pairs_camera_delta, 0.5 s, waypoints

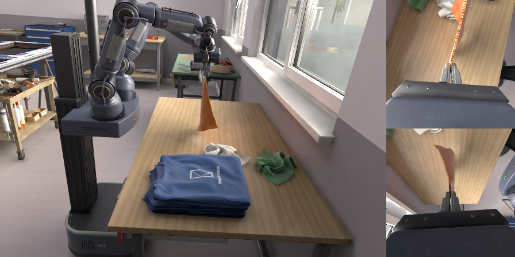R 60 -254 1222, 1 65 76, -100 -2 2, 3. L 51 -260 1487, 10 99 -9, -99 8 -15, 4. Base. Camera 1421, 7 -91 -41

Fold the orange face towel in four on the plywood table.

R: position x=+10 y=+14 z=-7 rotation rx=+5.9 ry=+1.8 rz=-2.5 grip=-3 | L: position x=+19 y=-53 z=-17 rotation rx=+13.1 ry=+5.5 rz=+1.3 grip=+1 | base forward=+0 left=+0 turn_left=+0.0
